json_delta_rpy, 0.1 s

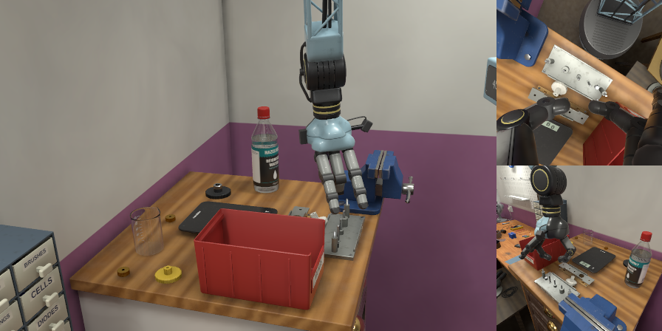R 456 -216 132, -7 0 -100, -19 98 1, 29, tips 0 -27 158, 30 124 157, 0 25 160, -30 124 157. Camera 587 925 643, 5 -93 -36, -100 -3 -5

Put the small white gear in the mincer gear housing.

{"arm": {"position": {"x": 4.0, "y": -6.6, "z": -1.1}, "rotation": {"roll": 0.2, "pitch": 2.2, "yaw": -2.3}, "grip": 0.20}}
